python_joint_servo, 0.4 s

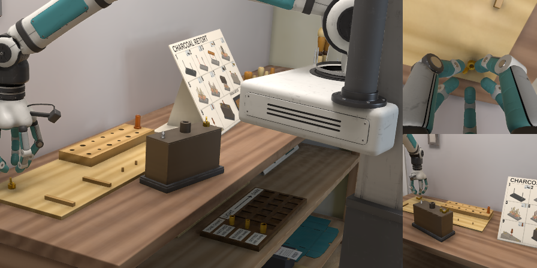R joints -31 68 57 0 54 -34, 655 361 68, 0 -1 -100, 41 91 -1, 34, tips 0 -25 147, 24 -8 147, 15 20 147, -14 20 146, -24 -8 147. Torso joints 745. Base. Camera -531 1188 580, 60 -75 -29, -77 -64 6
arm.servo_j([-0.546, 1.194, 1.000, -0.006, 0.948, -0.598])
arm.gripper.move(0.034)
arm.move_thumb(0.000, -0.025, 0.147)
arm.move_index(0.024, -0.008, 0.147)
arm.move_middle(0.015, 0.020, 0.147)
arm.move_ring(-0.014, 0.020, 0.146)
arm.move_little(-0.024, -0.008, 0.147)
torso.move(0.745)
base.move(0.000, 0.000, 0.000)

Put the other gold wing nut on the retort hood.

arm.servo_j([-0.545, 1.202, 0.997, -0.005, 0.940, -0.596])
arm.move_index(0.024, -0.008, 0.146)
arm.move_middle(0.015, 0.021, 0.147)
arm.move_ring(-0.014, 0.019, 0.146)
arm.move_little(-0.023, -0.008, 0.146)
